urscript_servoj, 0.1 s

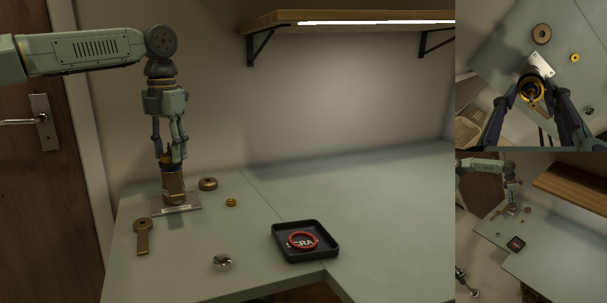R joints -39 112 82 95 68 95 -29, 721 -104 137, 0 1 -100, -50 -87 -1, 49. Torso joints 580. Camera 86 -233 339, 95 -1 -31, -3 -100 -4
servoj([-0.6818, 1.9527, 1.4383, 1.6574, 1.1810, 1.6654, -0.4980])
rq_move(150)
set_torso([0.580])

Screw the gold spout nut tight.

servoj([-0.6851, 1.9594, 1.4470, 1.6581, 1.1727, 1.6523, -1.0602])
set_torso([0.582])
